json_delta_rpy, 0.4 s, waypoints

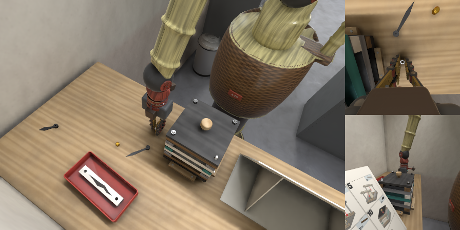R 510 -168 22, 0 0 -100, 12 -99 0, 13. Base. Camera 813 66 695, -48 -27 -83, -60 80 8

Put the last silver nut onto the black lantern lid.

{"arm": {"position": {"x": 1.4, "y": 6.5, "z": 105.6}, "rotation": {"roll": 0.2, "pitch": 0.2, "yaw": 21.6}, "grip": 0.05}}
